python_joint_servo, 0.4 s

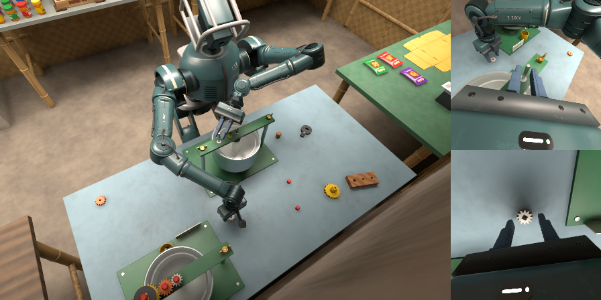R joints 89 31 -103 65 -85 78 29, 580 -227 34, -1 0 -100, 8 -100 0, 50. L joints 120 15 -100 128 -132 44 85, 344 -145 265, 43 -74 -51, -86 -50 0, 19. Torso joints 255. Base. Camera 839 -469 1061, -45 32 -84, 53 85 5
right.servo_j([1.559, 0.545, -1.792, 1.138, -1.479, 1.365, 0.506])
right.gripper.move(0.050)
left.servo_j([2.086, 0.264, -1.749, 2.227, -2.307, 0.765, 1.478])
left.gripper.move(0.019)
torso.move(0.255)
base.move(0.000, 0.000, 0.000)

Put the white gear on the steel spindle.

right.servo_j([1.539, 0.533, -1.796, 1.123, -1.486, 1.346, 0.495])
right.gripper.move(0.043)
